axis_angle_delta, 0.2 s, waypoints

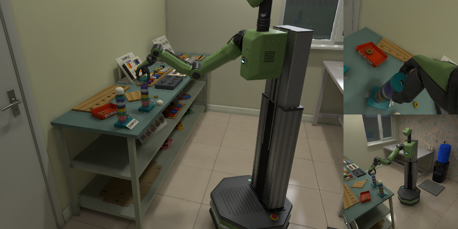R 650 -384 215, -1 0 -100, 79 -62 -1, 50, tips 15 12 124, 24 77 125, 7 77 125, -11 43 56. Base. Camera 722 1327 741, -13 -90 -42, -99 16 -2

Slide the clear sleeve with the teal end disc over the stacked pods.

position: 0.0 0.1 -1.4; rotation: -0.81 0.03 -0.58 0.1; gripper: 3.5; thumb: 0.1 1.5 -0.2; index: -0.1 -0.7 -0.1; middle: 0.0 -0.8 -0.2; ring: 0.0 0.0 0.0
base: 0.0 0.0 0.0
